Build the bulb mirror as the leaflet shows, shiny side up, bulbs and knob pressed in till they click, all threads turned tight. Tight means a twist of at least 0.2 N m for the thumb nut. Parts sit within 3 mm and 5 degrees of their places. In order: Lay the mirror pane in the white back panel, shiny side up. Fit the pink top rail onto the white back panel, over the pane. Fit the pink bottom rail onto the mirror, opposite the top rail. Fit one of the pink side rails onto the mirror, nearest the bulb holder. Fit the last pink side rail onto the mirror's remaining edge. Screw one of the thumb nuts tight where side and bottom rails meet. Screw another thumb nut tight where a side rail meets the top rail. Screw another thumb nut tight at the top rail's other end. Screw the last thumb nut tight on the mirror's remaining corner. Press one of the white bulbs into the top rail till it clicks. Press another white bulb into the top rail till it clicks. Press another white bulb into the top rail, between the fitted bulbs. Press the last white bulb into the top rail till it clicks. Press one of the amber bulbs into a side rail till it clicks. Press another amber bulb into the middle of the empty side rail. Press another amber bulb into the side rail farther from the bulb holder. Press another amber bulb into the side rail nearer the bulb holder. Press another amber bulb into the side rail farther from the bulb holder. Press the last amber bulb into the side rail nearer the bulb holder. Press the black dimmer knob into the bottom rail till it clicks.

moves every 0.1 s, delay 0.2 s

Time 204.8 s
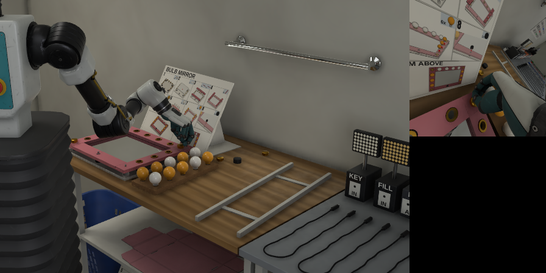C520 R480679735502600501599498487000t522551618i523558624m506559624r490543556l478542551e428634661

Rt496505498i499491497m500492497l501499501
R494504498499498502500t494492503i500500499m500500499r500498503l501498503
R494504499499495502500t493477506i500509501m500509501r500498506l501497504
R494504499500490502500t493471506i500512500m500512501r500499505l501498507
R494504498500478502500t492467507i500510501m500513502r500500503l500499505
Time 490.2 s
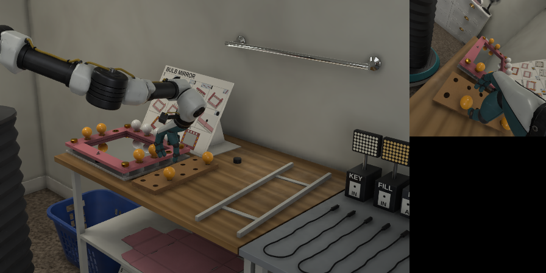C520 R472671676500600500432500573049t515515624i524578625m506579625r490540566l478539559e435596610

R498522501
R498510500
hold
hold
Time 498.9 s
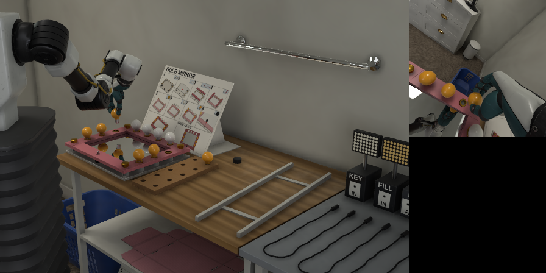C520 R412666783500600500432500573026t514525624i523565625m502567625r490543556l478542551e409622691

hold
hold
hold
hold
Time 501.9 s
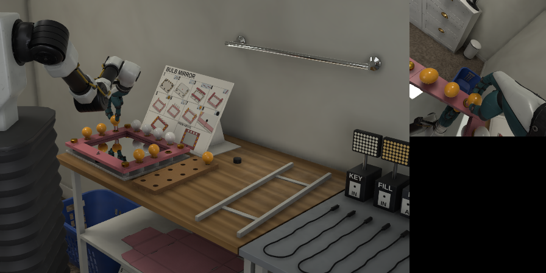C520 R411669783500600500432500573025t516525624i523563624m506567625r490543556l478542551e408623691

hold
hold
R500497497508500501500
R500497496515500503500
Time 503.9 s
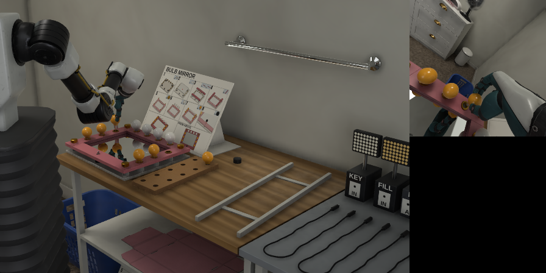C520 R411669783491599507434489574025t515525624i523563625m506567625r490543556l478542551e411625688

R499497498500500500500t501526491i499492497m499483492
Ri499493498
hold
hold
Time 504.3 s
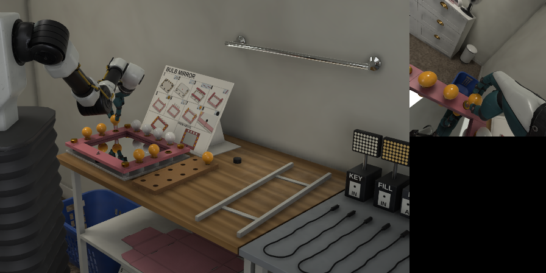C520 R411668782492600504434492575024t515525624i523562624m505567625r490543556l478542551e411625688

hold
hold
hold
hold
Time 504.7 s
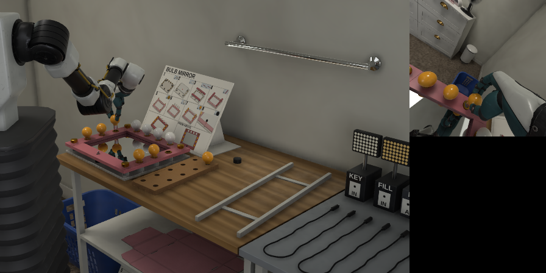C520 R411668783491600504434492575024t515525624i524562624m506567625r490543556l478542551e411624688

hold
R500503499
R499508498
R499507498
hold
Rt503524492i499491497m499486496
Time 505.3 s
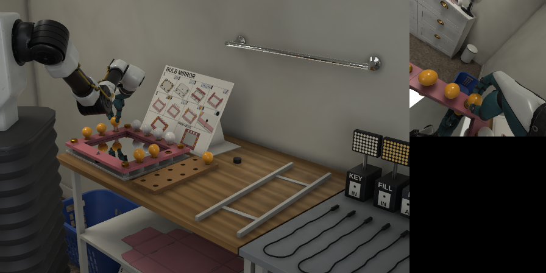C520 R411671782491600503434492575016t515530623i523560624m506564623r490543556l478542551e411625688

Rt501508498i500496499m500497502r500500501
Rt501505500i499495499m500499503r500499501l501499501
Rt501507498i499494499m500498502r500499502
R499501499t501509497i499492498m500497501l500499502
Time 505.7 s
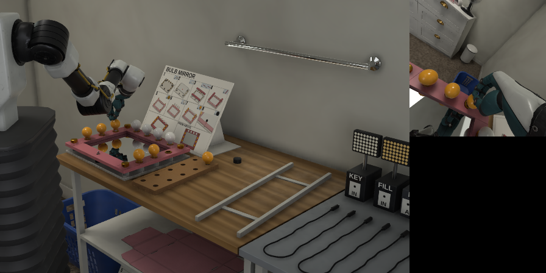C520 R411670782491600504434491575000t517546619i523555623m506550619r490543556l478542551e411624688

R499498499t501511495i499491497m500496500l500500501
R499493499t501513494i498490496m500495499
R499491499t501514494i498489496m500495499
Rt498492505i501500502m501503504r500498508l501498507
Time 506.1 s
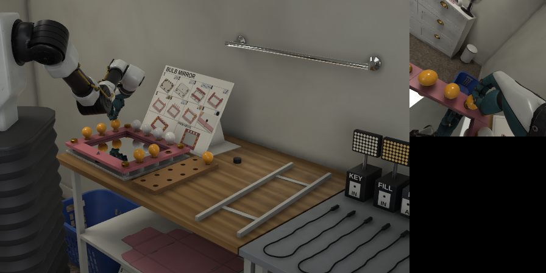C520 R411670782491600504434492575000t517547619i523554624m506549621r490542558l478541553e411624688

R499496498t498493505m501502504
Rt498495504i500497501
Rt498500502i500496500
Rt500511496i498493497m499495497r500500499l500500499
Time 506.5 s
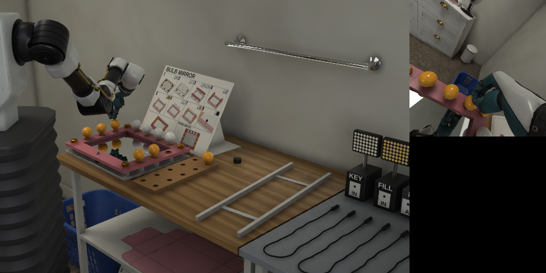C520 R411668782491600504434492575000t517542623i524554626m507550624r490540565l479539559e411625688

Rt501520491i497489495m499491495r500500497l500500497
Rt500511496i498494498m499495498l501500497
Rt499502499i500498499m500499500r500500497l501501497
Ri499497499r500500497l501501498
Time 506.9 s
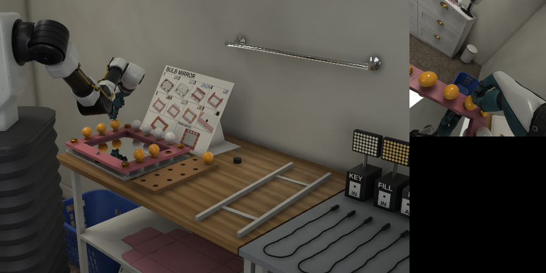C520 R411668782491600504434492575000t516544623i524551625m507549624r490540564l479539558e411625688

Rl500501498
Rt500503499i499498500m499500500r500501498
Rt500503499
hold
hold
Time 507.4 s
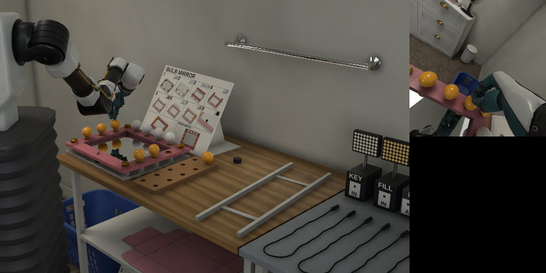C520 R411668782491600504434492575000t516542624i524552625m506549625r490541560l479540555e411625688

hold
hold
R498498498
hold
Rm501499500
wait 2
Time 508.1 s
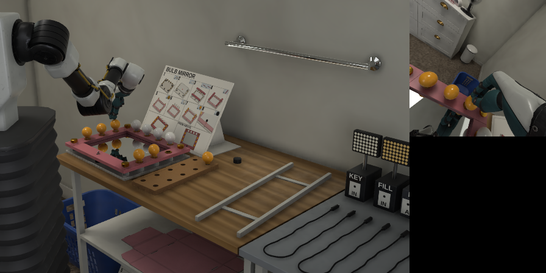C520 R411668782491600504434492575000t516542624i524552626m505549625r490541560l479540554e411625688

R500497501498498495500t499501500i500499500m500501500r500500501l500500501
R501495503496497491500t499491501i501509501m500512501r500500502l500500502
R500495503497498492500t499478501i502521500m501522501r500498503l501498503
Rt499474500i500526499m500524500r500498504l501498503
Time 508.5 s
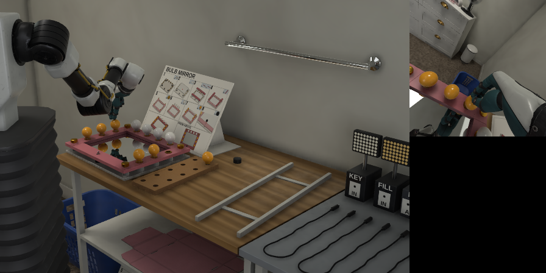C520 R411668782493600503434494574000t516542624i524552626m506549625r490541560l479540554e411624689

Ri499517499m500519500l500499503
Ri499510499r500500502
Rr500501501
Rr500501501
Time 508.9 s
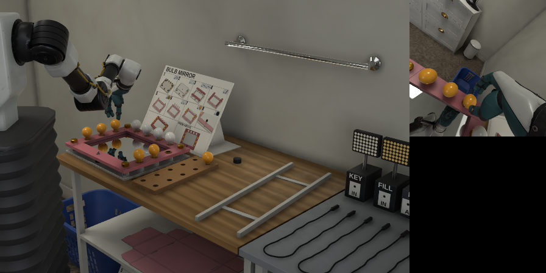C520 R411668783500600500432500573041t515519625i524575626m507574625r490539564l479538558e409622691

hold
hold
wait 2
R499505499
R499512499
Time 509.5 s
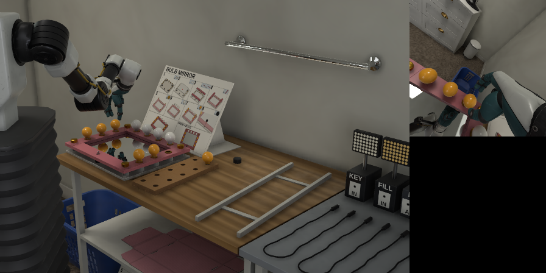C520 R411668783500600500432500573048t515515624i524579625m507578626r490540566l479539559e409622691

R499516499
R499514500
R498508500
hold
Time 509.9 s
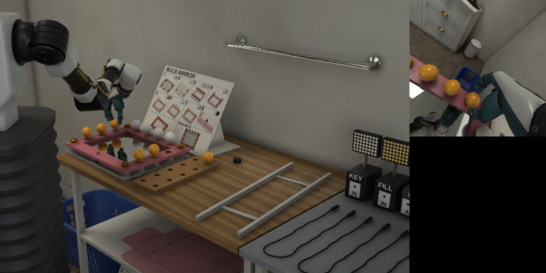C520 R412673783500600500432500573048t515515624i524579625m507578626r490540566l479539559e408622691

hold
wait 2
Rt500505500i500495500m500494499
hold
Rt500505500i500495500m500494500
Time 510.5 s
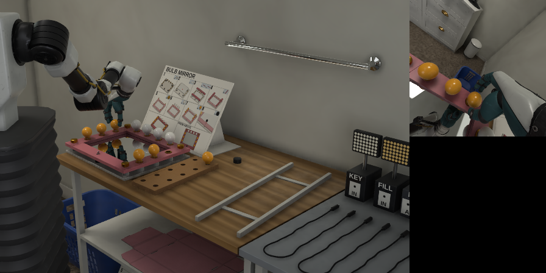C520 R411675783500600500432500573048t515515624i524579625m507578626r490540566l479539559e408622691

Rt500504500i500495500m500495500
Rt500504500i500495500m500496500
Rt500504500i500495500m500495500
Rt500504500i500495500m500495500
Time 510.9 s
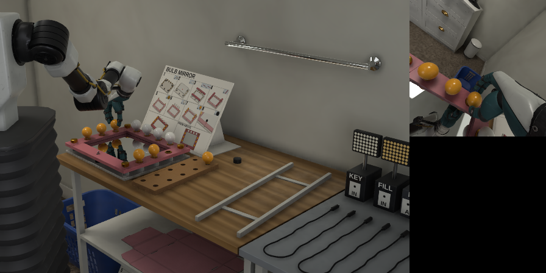C520 R411675783500600500432500573037t515520624i524573625m507571625r490540566l479539559e408622691

Rt500499500i500495500m499500500
Ri500497500m500501500
Rt501516496i499494498m499493497r500500499l500501499
Rt503532490i498488496m500485494r500500497l501501498
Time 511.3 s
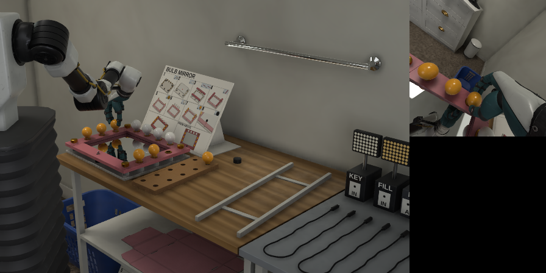C520 R411674783500600500432500573032t515521625i524568626m507568626r490540566l479539559e408622691

Rt503528492i498489496m500487495l501501497
Ri498488496m500487495r500500497
Rt503528491i498487496m499486495r500500497l500500498
Rl500500498
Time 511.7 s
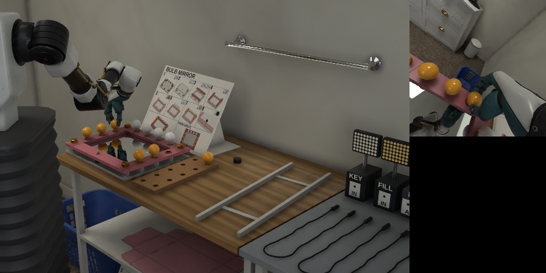C520 R411674783500600500432500573028t515524624i524567625m506568625r490540563l479540557e408622691

Rr500500497l500500498
Rr500500497l500501498
R500499499
R500502499r500501498l500501498
